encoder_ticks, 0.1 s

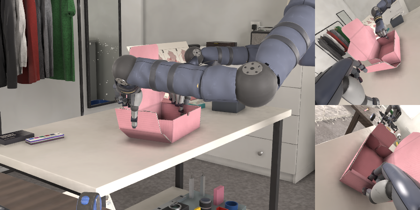R joints 47 31 -57 82 83 -64 -51, 534 -86 50, 1 2 -100, 10 99 3, 0, tips 15 42 123, 17 59 123, 7 46 60, -10 43 56, -22 42 51. L joints 21 54 -18 86 107 -65 -66, 527 316 125, 16 -31 -94, -43 84 -34, 48, tips 15 -3 125, 15 -90 125, 7 -44 74, -10 -40 66, -21 -39 59. Torso joints 719. Base. Camera -44 1423 413, 40 -89 -21, -91 -41 0
2582,2405,1396,2979,2987,1320,1463,0,15,42,123,17,59,123,7,46,60,-10,43,56,-22,42,51,2287,2664,1846,3023,3262,1311,1293,48,15,-3,125,15,-90,125,7,-44,74,-10,-40,66,-21,-39,59,719,0,0,2048

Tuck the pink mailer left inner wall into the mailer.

2572,2396,1388,2951,2988,1321,1446,1,20,72,106,21,33,110,7,45,63,-10,43,56,-21,42,51,2296,2659,1841,3017,3258,1308,1295,48,15,-3,125,15,-90,125,7,-44,74,-10,-40,65,-21,-39,59,718,0,0,2048
